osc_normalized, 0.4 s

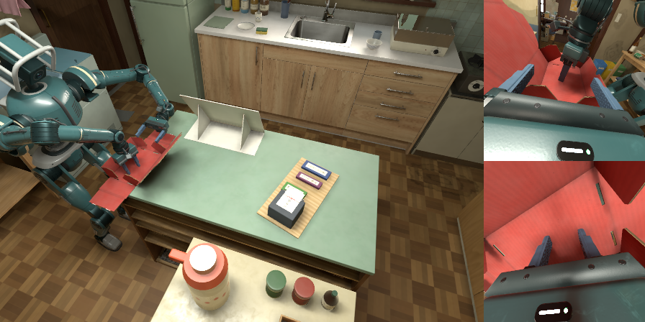R 406 10 876, 13 -1 -99, -26 -96 -2, 52. L 422 153 969, -2 -99 -15, -100 2 -3, 110. Base. Camera 1269 -648 1945, -25 62 -74, 93 37 -1

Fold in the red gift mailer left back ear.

[0.000, 0.000, 0.000, 0.000, 0.000, 0.000, 0.06, -0.034, -0.019, -0.062, 0.000, -0.002, 0.013, -1.00, 0.000, 0.000, 0.000]
